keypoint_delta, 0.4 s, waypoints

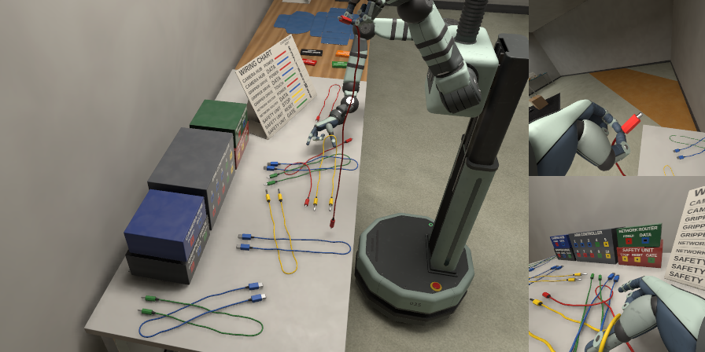R 203 1000 1363, -12 57 -82, -99 0 14, 61, tips 13 -11 103, 13 89 104, 5 37 62, -8 34 56. L 191 392 977, -46 85 -26, -50 0 87, 0, tips 14 -30 91, 16 -43 92, 5 -37 53, -8 -36 47. Base. Camera 1867, -1 65 76, 100 1 0

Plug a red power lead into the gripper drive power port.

Rt501500500i500500500m500500501r500500500 L500500500498500504503500496t501495497i501505497m500500500r500500500 B500500500
